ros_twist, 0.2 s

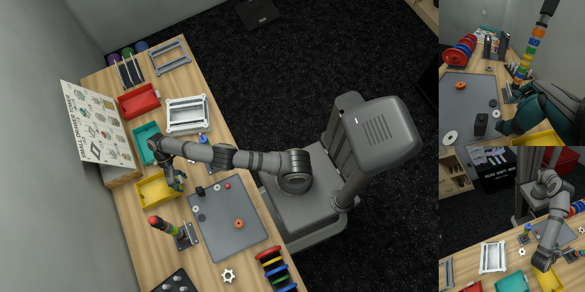R 480 -173 914, -37 26 -89, 59 81 0, 29, tips 13 11 104, 13 68 106, 6 37 62. Base. Camera 290 330 2268, -1 -40 -92, -91 38 -16

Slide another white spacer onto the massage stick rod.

twist: {linear: {x: 0.035, y: 0.136, z: -0.185}, angular: {x: -0.05, y: -0.08, z: 0.62}}
gripper: {position: 0.029}
thumb: {thumb_x: 0.000, thumb_y: 0.000, thumb_z: 0.000}
index: {index_x: 0.000, index_y: 0.000, index_z: 0.000}
middle: {middle_x: 0.000, middle_y: 0.000, middle_z: 0.000}
cmd_vel: {linear: {x: 0.000, y: 0.000}, angular: {z: 0.00}}
